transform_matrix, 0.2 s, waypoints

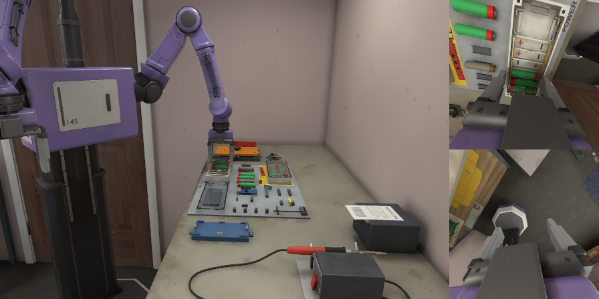R 415 -280 229, 0 0 -100, 0 -100 0, 94. L 271 444 57, 0 0 -100, -77 -64 0, 74. Base. Camera 1125 -410 439, -67 69 -27, 72 70 -1
right matrix: 1.000 0.000 0.000 0.415 0.000 -1.000 -0.001 -0.280 0.000 0.001 -1.000 0.229; gripper: 0.094
left matrix: 0.639 -0.769 -0.001 0.271 -0.769 -0.639 0.002 0.444 -0.002 0.000 -1.000 0.057; gripper: 0.074
base: 0.000 0.000 0.000

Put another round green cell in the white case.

right matrix: 1.000 0.000 0.000 0.415 0.000 -1.000 0.000 -0.280 0.000 0.000 -1.000 0.229
left matrix: 0.640 -0.768 -0.001 0.307 -0.768 -0.640 0.002 0.449 -0.002 0.000 -1.000 0.064
